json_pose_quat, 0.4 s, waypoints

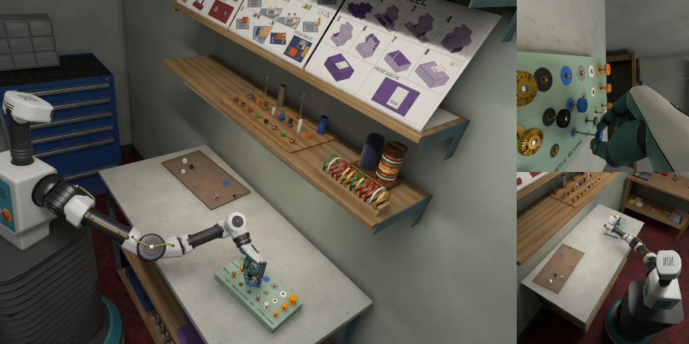R 295 -813 81, -61 -22 -76, 28 -96 5, 4, tips 15 32 124, 16 59 125, 7 44 70, -10 41 63, -21 40 56. Base. Camera -542 -1162 1189, 75 35 -57, 50 -86 13
{"arm": {"position": [0.295, -0.813, 0.081], "rotation": [0.071, 0.931, 0.127, -0.336], "gripper": 0.004, "thumb": [0.015, 0.032, 0.124], "index": [0.016, 0.059, 0.125], "middle": [0.007, 0.044, 0.070], "ring": [-0.010, 0.041, 0.063], "little": [-0.021, 0.040, 0.056]}, "base": [0.000, 0.000, 0.000]}

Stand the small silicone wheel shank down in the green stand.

{"arm": {"position": [0.295, -0.813, 0.075], "rotation": [0.071, 0.931, 0.127, -0.335], "gripper": 0.000, "thumb": [0.015, 0.035, 0.124], "index": [0.016, 0.056, 0.124], "middle": [0.007, 0.043, 0.070], "ring": [-0.010, 0.041, 0.062], "little": [-0.020, 0.039, 0.056]}}
